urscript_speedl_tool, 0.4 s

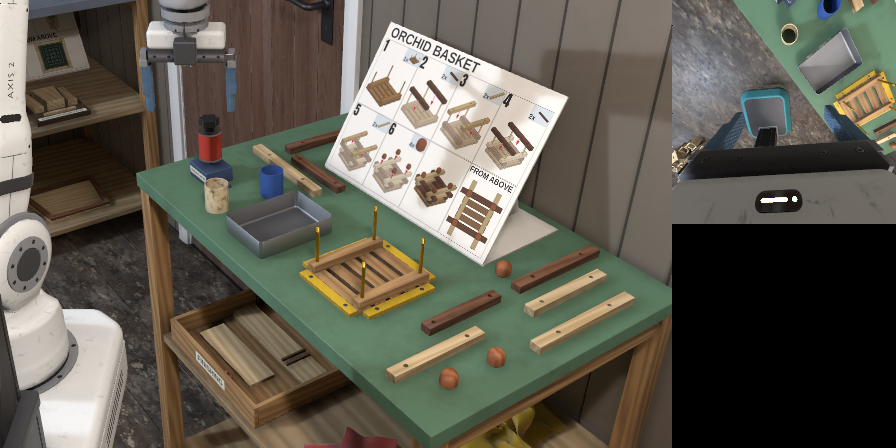R -202 572 1266, 0 100 0, 100 0 6, 110. Base. Camera 828, 2 53 85, 100 -3 0

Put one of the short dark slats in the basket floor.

speedl(in_tool([-0.002, 0.003, 0.000, 0.00, 0.00, 0.02]), a=5)
rq_move(0)
set_base([0.087, -0.007, -0.388])
